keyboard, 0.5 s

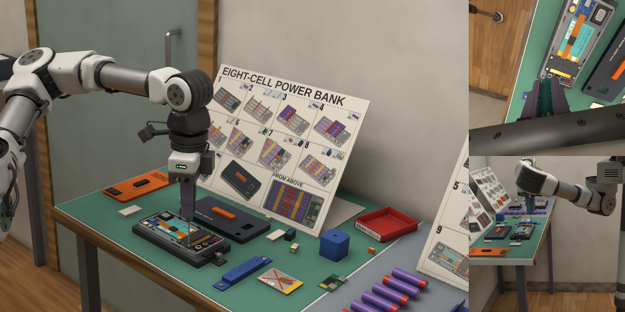R -68 507 975, 0 100 0, 15 0 99, 14. Base. Camera 1466, 1 38 92, 100 -3 0

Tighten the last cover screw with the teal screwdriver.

> s1 q63 x14
